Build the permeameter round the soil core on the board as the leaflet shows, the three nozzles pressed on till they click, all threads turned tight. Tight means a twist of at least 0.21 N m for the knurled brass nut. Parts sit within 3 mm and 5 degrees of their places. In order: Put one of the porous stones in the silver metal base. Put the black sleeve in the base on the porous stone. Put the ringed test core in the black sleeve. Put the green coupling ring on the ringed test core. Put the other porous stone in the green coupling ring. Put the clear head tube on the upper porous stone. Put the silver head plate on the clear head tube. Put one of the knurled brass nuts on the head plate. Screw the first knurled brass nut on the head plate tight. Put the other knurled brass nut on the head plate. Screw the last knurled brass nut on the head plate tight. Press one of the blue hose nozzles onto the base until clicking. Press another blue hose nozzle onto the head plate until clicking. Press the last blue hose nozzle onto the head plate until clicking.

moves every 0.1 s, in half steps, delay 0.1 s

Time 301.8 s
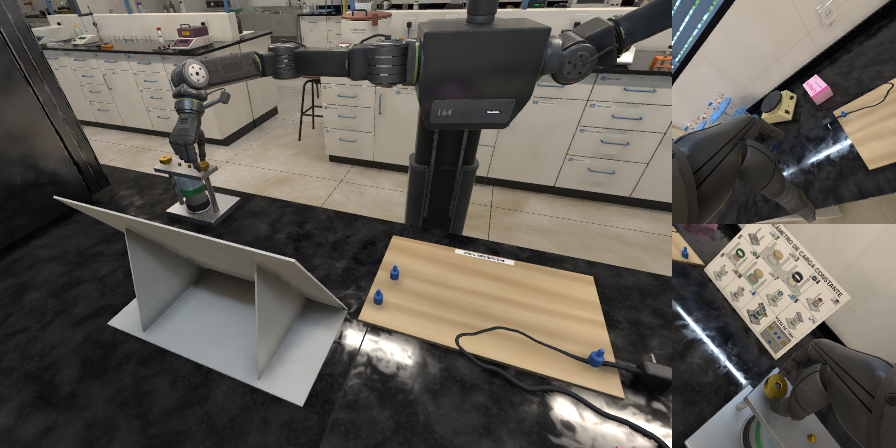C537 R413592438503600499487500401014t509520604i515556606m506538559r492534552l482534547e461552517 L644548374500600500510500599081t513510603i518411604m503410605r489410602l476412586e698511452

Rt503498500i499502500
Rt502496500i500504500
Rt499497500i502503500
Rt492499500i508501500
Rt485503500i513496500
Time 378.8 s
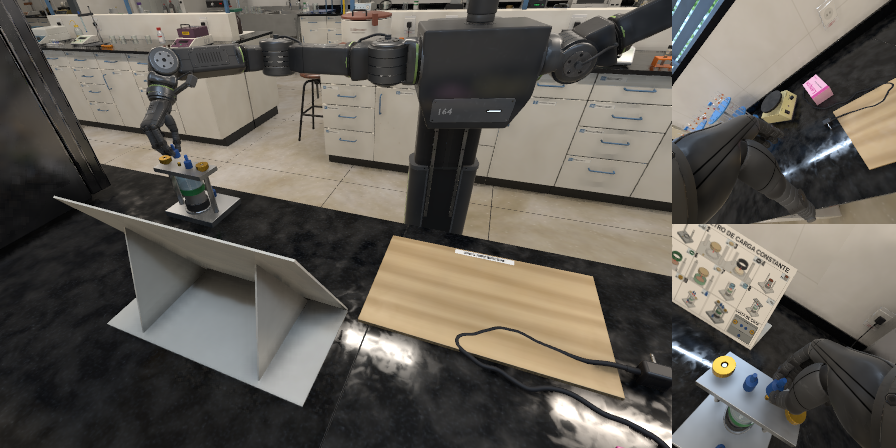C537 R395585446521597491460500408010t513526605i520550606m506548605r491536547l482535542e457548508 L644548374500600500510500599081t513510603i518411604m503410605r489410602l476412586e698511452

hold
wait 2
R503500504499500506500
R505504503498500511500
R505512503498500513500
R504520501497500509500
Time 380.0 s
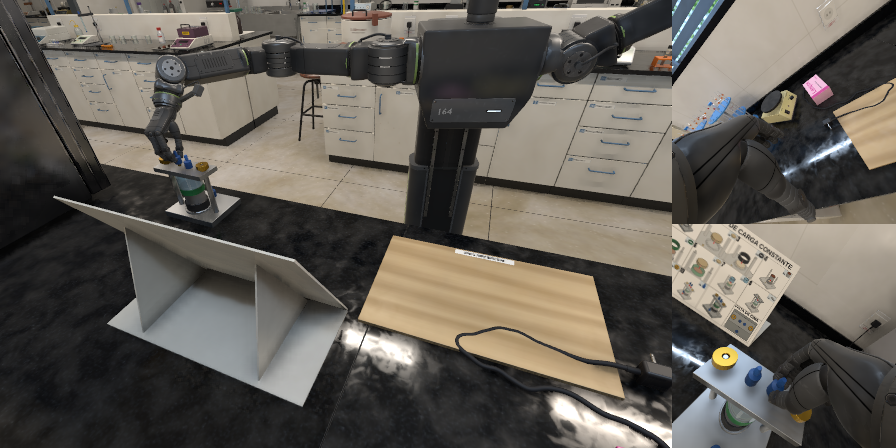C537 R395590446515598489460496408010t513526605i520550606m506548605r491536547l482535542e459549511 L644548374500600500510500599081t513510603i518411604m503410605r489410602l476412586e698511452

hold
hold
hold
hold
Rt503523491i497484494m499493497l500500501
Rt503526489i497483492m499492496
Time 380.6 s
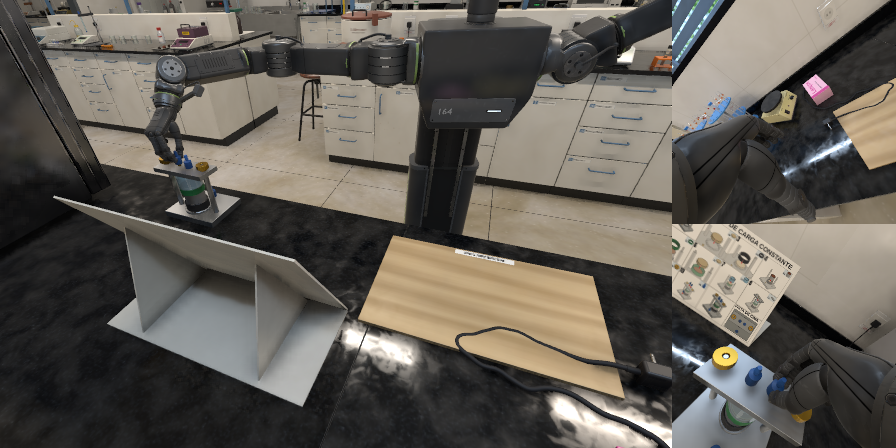C537 R395590446515598489460496408010t513526605i520550606m506548605r491536547l482535542e459549511 L644548374500600500510500599081t513510603i518411604m503410605r489410602l476412586e698511452

Ri497482492
hold
R502506502
R502510502
R502514502
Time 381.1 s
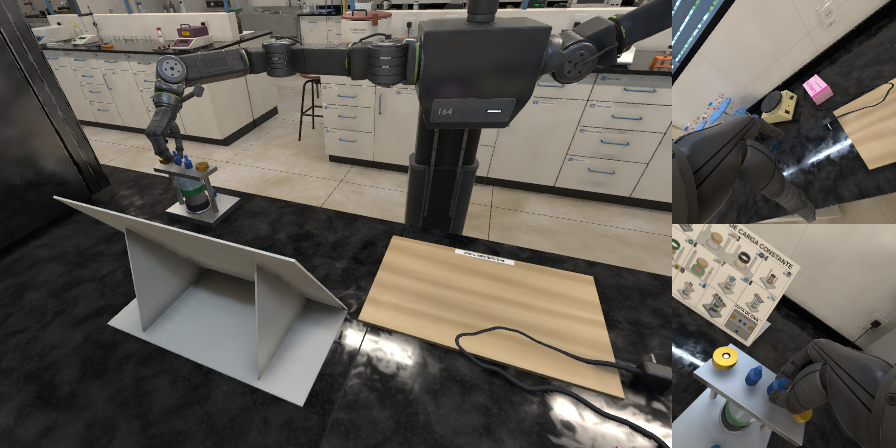C537 R395590446515598489460496408010t514527605i516551606m504548604r491536547l481535543e459549511 L644548374500600500510500599081t513510603i518411604m503410605r489410602l476412586e698511452

R502518502
R502520502t500525489
R500522502
hold
R500516502t499525490i501480492
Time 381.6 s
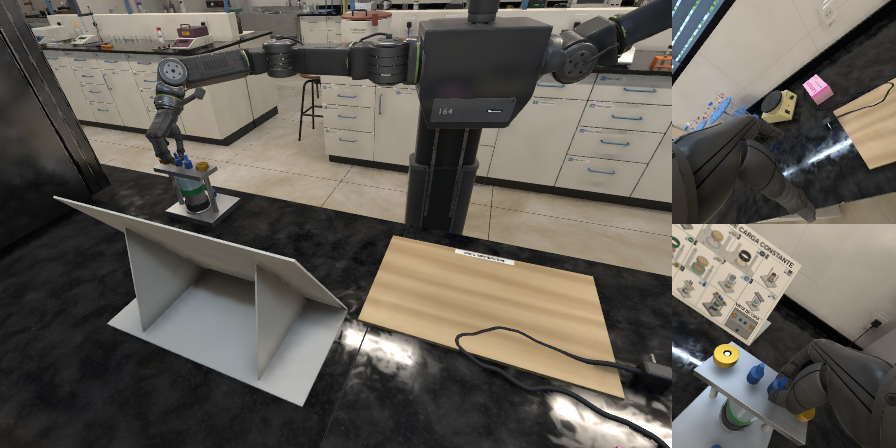C537 R395592446514598489460495408010t514527604i515551606m504548604r491536547l481535543e459549511 L644548374500600500510500599081t513510603i518411604m503410605r489410602l476412586e698511452

hold
hold
Rt498525490m500493498
hold
R500506502
R500500502t498525489
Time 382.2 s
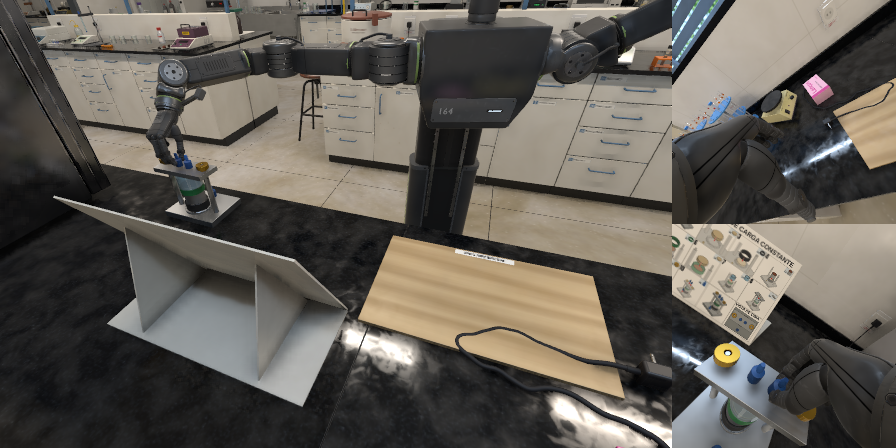C537 R396592446514598489460495408010t513527605i515551606m504548604r491536547l481535543e459550511 L644548374500600500510500599081t513510603i518411604m503410605r489410602l476412586e698511452

hold
R500500502
Rt497525490i502479492
hold
hold
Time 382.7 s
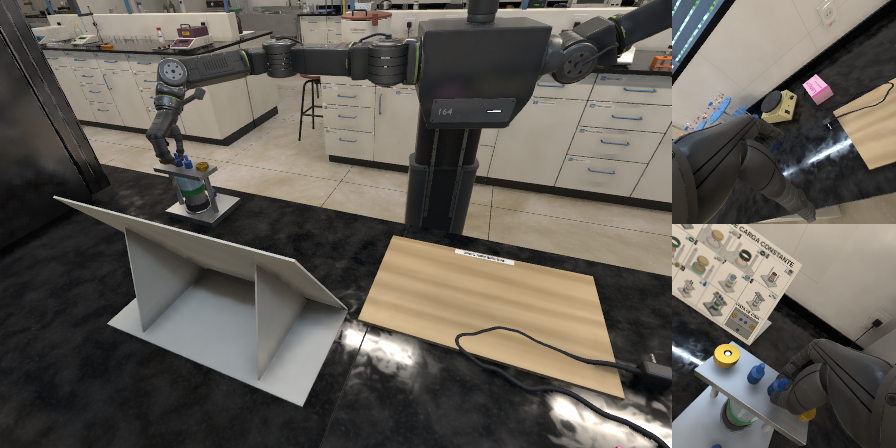C537 R396592446515598489460496408010t511527604i515551606m504548605r491536547l481535543e459549511 L644548374500600500510500599081t513510603i518411604m503410605r489410602l476412586e698511452

hold
R501498504t499519493i501484494m501495498
R501494504t500507498i501495498m500498499
Rt501500500i499501500m500501500
R501492504t501499500i498502500
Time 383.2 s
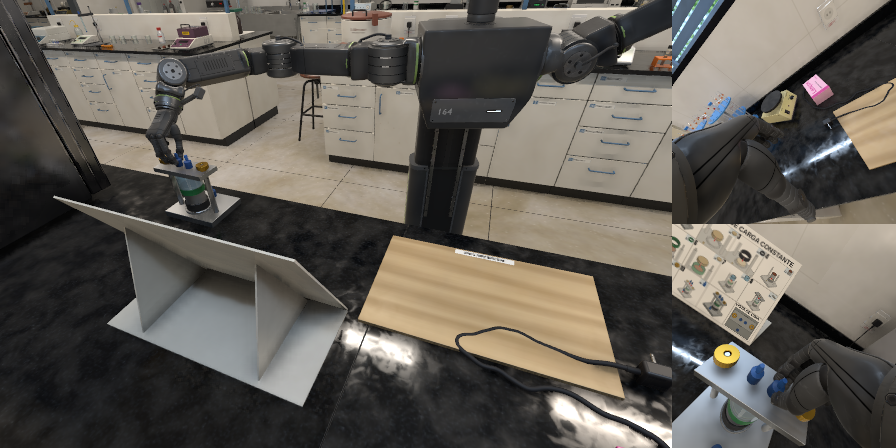C537 R395591446515598489460496408011t510526605i518551606m504548605r491536547l481535543e459549512 L644548374500600500510500599081t513510603i518411604m503410605r489410602l476412586e698511452

R503476506t500498500i498502500m500502500
R506458511498500502500t500498500i499502500m500502500
R516440532491500506500t500495500i499505499m500506500r500499501l500500501
R526430558483500507500t501491500i501510499m500511500r500500501l501499503e536508567
R536440583475500510500t502487500i502513499m501516500r501498503
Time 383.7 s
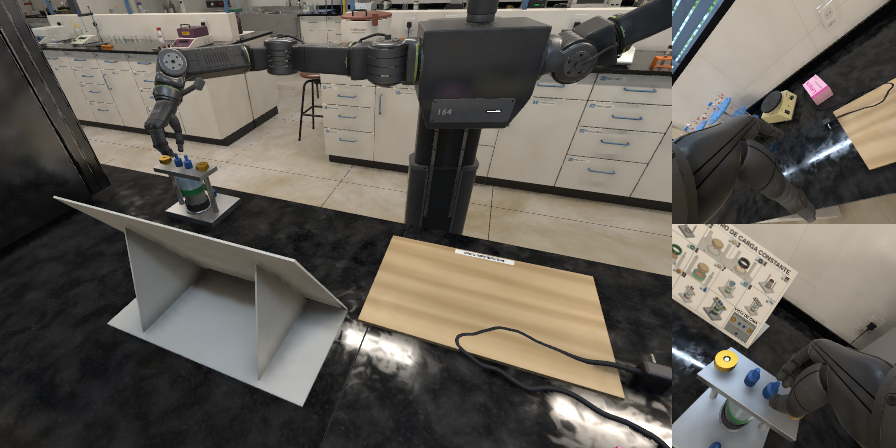C537 R396585448513598487460494408020t511522605i516556606m504553605r491536548l481535544e460548513 L644548374500600500510500599081t513510603i518411604m503410605r489410602l476412586e698511452

R543458596473500511500t502487500i503513500m501515500r501497504l501498503
R539478585475500508500m501510500r500498504l501498503
R531492564481500505500t500496500i502504500r500499503
R519500537
Rr500500502l500500501
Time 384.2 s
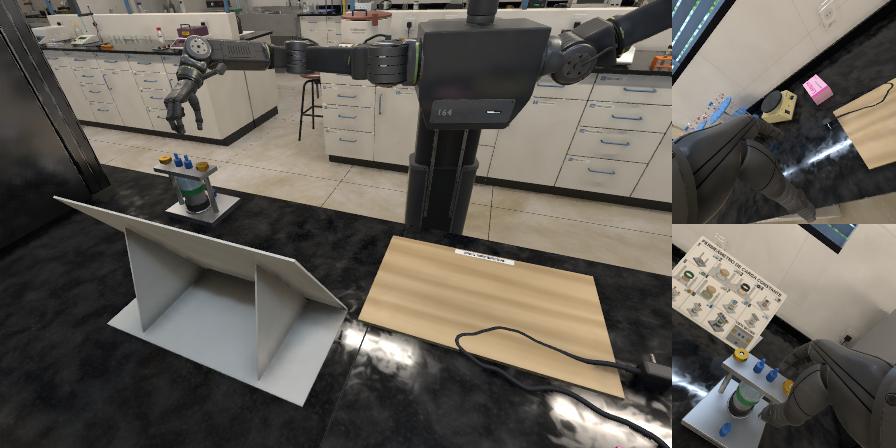C537 R403578463507596472461477411050t512508605i519571606m505570605r492533553l482532548e470553530 L644547375500600500510500599081t513510603i518411604m503410605r489410602l476412586e698511452

hold
hold
Rr500501501l500501501
hold
hold
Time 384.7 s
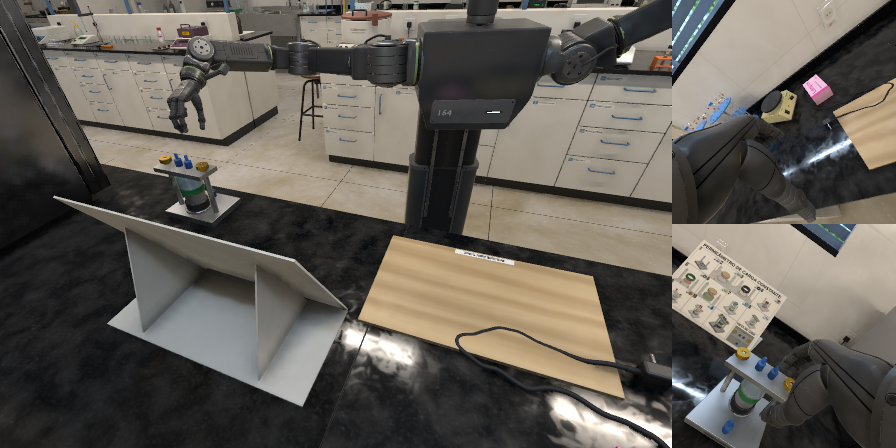C537 R403578464507595471461476411050t512508605i520571606m505570605r492534555l482532549e472555532 L644548374500600500510500599081t513510603i518411604m503410605r489410602l476412586e698511452

hold
hold
hold
hold
hold
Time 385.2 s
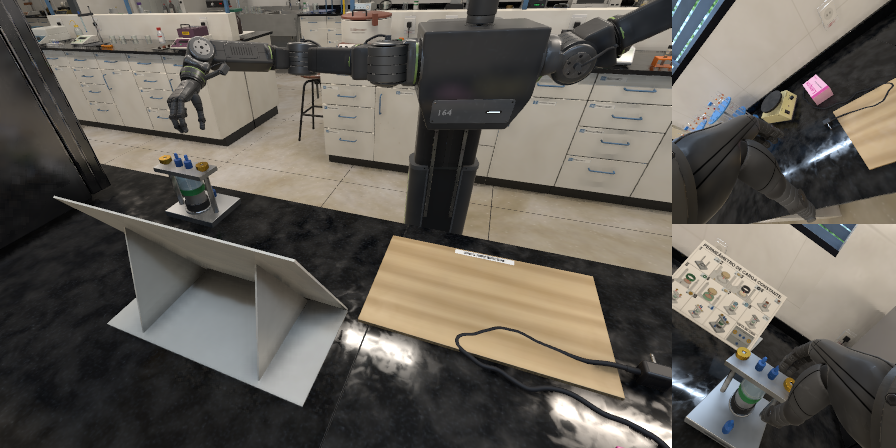C537 R403578464507595471461476411050t512508605i520571606m505570605r492534555l482533550e472555532 L644548374500600500510500599081t513510603i518411604m503410605r489410602l476412586e698511452

done
